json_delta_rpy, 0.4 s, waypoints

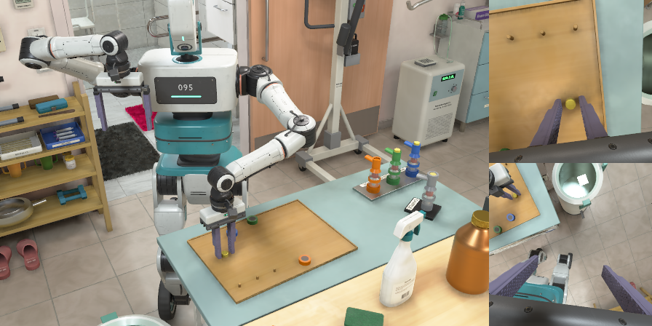R 321 -160 361, 0 0 -100, 1 -100 0, 128. L 505 143 25, 0 0 -100, 56 -83 0, 35. Base. Camera 1713 281 1030, -87 -5 -50, -5 100 -2

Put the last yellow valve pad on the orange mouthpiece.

{"right": {"position": {"x": 0.0, "y": 0.0, "z": 0.1}, "rotation": {"roll": 0.0, "pitch": 0.0, "yaw": -0.5}}, "left": {"position": {"x": 0.0, "y": 0.1, "z": -0.1}, "grip": 0.13}}
